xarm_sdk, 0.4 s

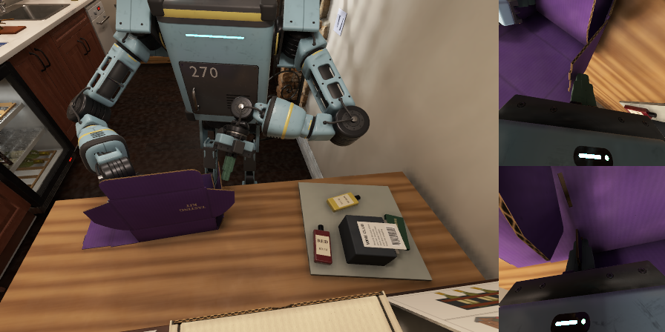R 516 -205 837, 27 7 -96, -24 97 0, 2. L 389 56 968, 71 -19 -68, -21 86 -47, 0. Base. Camera 819 153 1495, -67 -4 -74, -8 100 2
right.set_servo_cartesian([516.5, -204.7, 837.2, -179.9, 16.4, -166.0])
right.set_gripper_position(18)
left.set_servo_cartesian([389.3, 56.5, 967.9, -145.2, 34.7, -144.4])
left.set_gripper_position(0)
base.move(0.0, 0.0, 0.0)

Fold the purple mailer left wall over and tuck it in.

right.set_servo_cartesian([515.4, -206.1, 831.1, -179.7, 15.9, -166.1])
right.set_gripper_position(0)
left.set_servo_cartesian([386.2, 24.6, 945.4, -129.6, 50.8, -130.1])
left.set_gripper_position(477)
